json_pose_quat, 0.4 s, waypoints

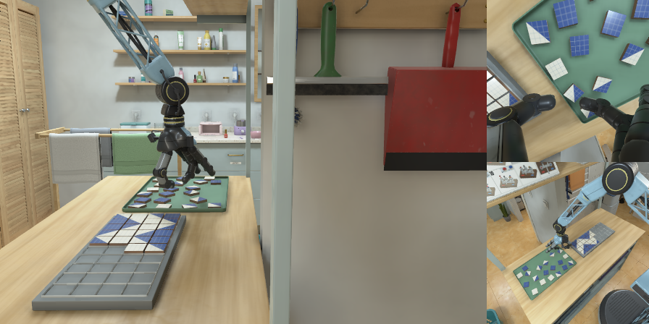R 727 325 80, 3 5 -100, 47 88 6, 39, tips 0 -32 158, 30 124 157, 0 30 160, -30 125 157. Camera 1041 -839 364, -10 98 -18, 99 10 0
{"arm": {"position": [0.727, 0.325, 0.080], "rotation": [0.007, 0.241, 0.970, 0.027], "gripper": 0.039, "thumb": [0.000, -0.032, 0.158], "index": [0.030, 0.124, 0.157], "middle": [0.000, 0.030, 0.160], "ring": [-0.030, 0.125, 0.157]}}

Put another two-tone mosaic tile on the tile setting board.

{"arm": {"position": [0.727, 0.486, 0.055], "rotation": [0.008, 0.354, 0.935, 0.017], "index": [0.030, 0.124, 0.158]}}
